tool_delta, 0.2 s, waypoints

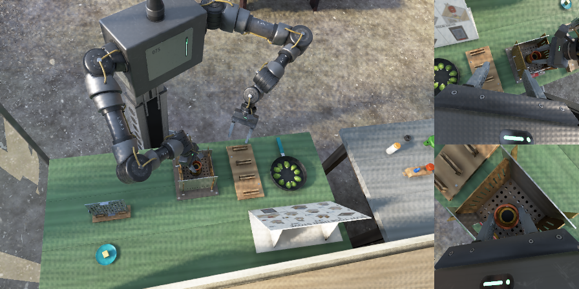R 48 1324 597, 40 91 -14, -35 0 -94, 48. L 226 1143 663, -18 82 -54, -95 0 32, 70. Base. Camera 1460, 10 87 47, 99 -11 0

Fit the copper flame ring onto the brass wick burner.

R498500506500500500490 L500500500 B500500500
